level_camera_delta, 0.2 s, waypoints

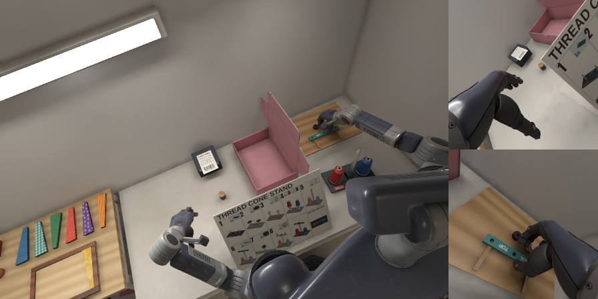R 304 1090 802, 0 100 0, -36 0 93, 34, tips 15 22 124, 24 71 126, 6 71 125, -10 40 66, -21 39 60. L -280 933 294, 0 100 0, -1 0 -100, 96, tips 15 12 123, 21 -106 124, 4 -106 125, -13 -107 122, -28 -104 102. Base. Camera 1151, -15 82 55, 98 18 0

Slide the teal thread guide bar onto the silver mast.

R501524500500500500491t500505500i500495500m500496500r500500500l501500500 L500500500 B500500500
